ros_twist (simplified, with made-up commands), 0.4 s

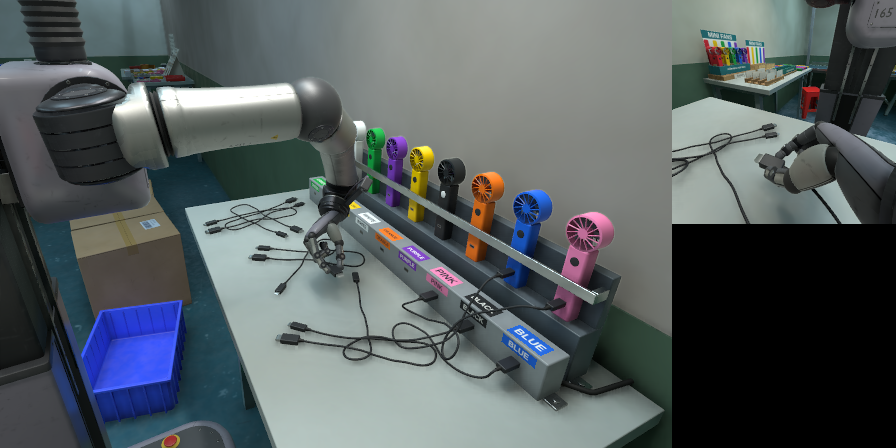R 407 -141 862, -1 -73 -68, -100 0 1, 6, tips 14 26 105, 13 52 105, 6 38 53, -9 36 47. Base. Camera 80 -724 1269, 45 78 -43, 87 -49 1

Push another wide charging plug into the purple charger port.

twist: {linear: {x: 0.073, y: -0.045, z: -0.003}, angular: {x: 0.00, y: 0.00, z: 1.11}}
gripper: {position: 0.000}
thumb: {thumb_x: 0.000, thumb_y: 0.000, thumb_z: 0.000}
index: {index_x: 0.000, index_y: 0.000, index_z: 0.000}
middle: {middle_x: 0.000, middle_y: 0.000, middle_z: 0.000}
ring: {ring_x: 0.000, ring_y: 0.000, ring_z: 0.000}
cmd_vel: {linear: {x: 0.000, y: 0.000}, angular: {z: 0.000}}
